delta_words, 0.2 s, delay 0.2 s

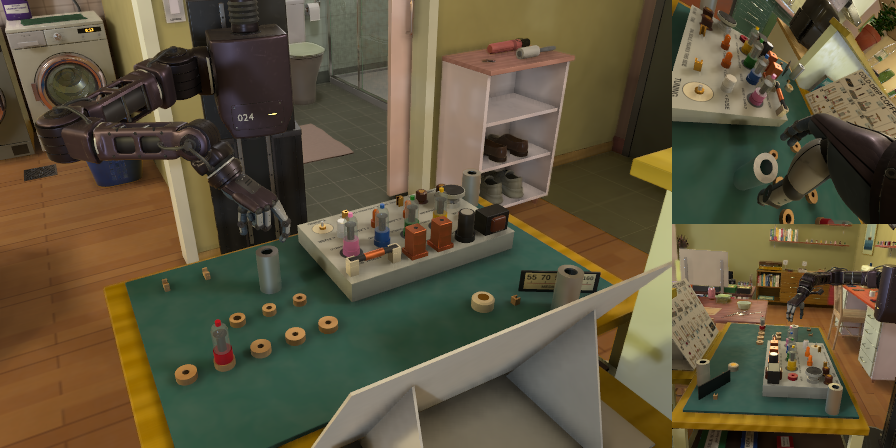R -151 508 888, 1 100 0, 95 -1 -30, 67, tips 12 0 105, 20 79 106, 5 79 105, -8 34 55, -17 32 50. Base. Camera 640, -2 49 87, 100 4 0

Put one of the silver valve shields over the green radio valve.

R left 3 down 17 near 1 tipaway 0 close 1t500503500i500498500m500497500r500500500l500500500 B500500500
